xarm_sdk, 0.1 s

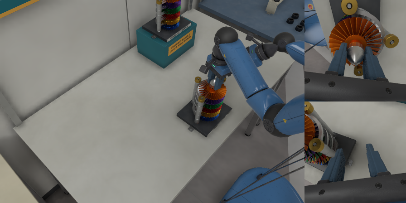R 501 -124 187, 60 37 -71, 52 -85 0, 43. L 492 34 214, 0 0 -100, 95 -31 0, 33. Base. Camera 179 725 1004, 43 -45 -78, -73 -68 -1
right.set_servo_cartesian([501.0, -123.6, 187.1, -179.6, -44.9, 31.0])
right.set_gripper_position(387)
left.set_servo_cartesian([491.9, 34.3, 214.0, 179.9, 0.0, 71.8])
left.set_gripper_position(297)
base.move(0.0, 0.0, 0.0)

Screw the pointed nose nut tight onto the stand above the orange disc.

right.set_servo_cartesian([501.6, -123.4, 186.8, -179.6, -44.9, 31.0])
left.set_servo_cartesian([491.0, 35.6, 211.8, 179.9, 0.0, 42.8])
left.set_gripper_position(12)
base.move(0.1, 0.1, 0.0)
